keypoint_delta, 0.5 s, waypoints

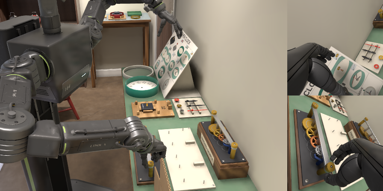R 20 615 676, 0 100 0, 62 0 79, 29, tips 13 18 104, 20 60 105, 5 59 105, -8 34 55, -18 33 50. L 117 380 1276, 0 100 0, -95 0 32, 81, tips 13 10 103, 18 -89 104, 3 -90 105, -11 -90 102, -24 -88 86. Base. Camera 694, 0 48 88, 100 0 0

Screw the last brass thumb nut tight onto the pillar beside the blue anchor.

R500503501503500503498500495t500502500i500499500m500500500r500500501l501500500 L501500501 B500501500
